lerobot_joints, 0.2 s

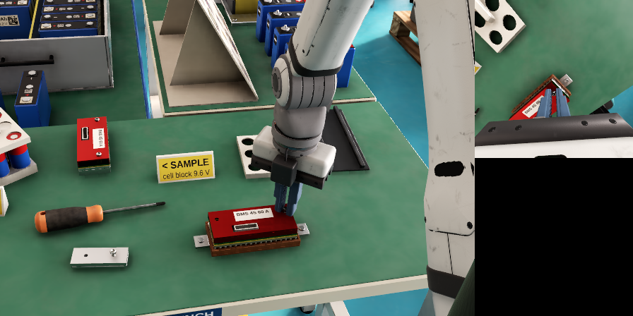R joints -11 34 121 0 25 -141, 499 83 53, 1 0 -100, -47 -88 0, 8. Torso joints 512. Camera -110 209 630, 78 -6 -62, -4 -100 5
{"j1.pos": -10.8, "j2.pos": 33.5, "j3.pos": 121.2, "j4.pos": -0.2, "j5.pos": 24.9, "j6.pos": -140.9, "grip.pos": 7, "t1.pos": 511.6}

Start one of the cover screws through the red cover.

{"j1.pos": -10.8, "j2.pos": 33.7, "j3.pos": 121.1, "j4.pos": -0.1, "j5.pos": 24.7, "j6.pos": -141.0, "grip.pos": 0, "t1.pos": 511.6}
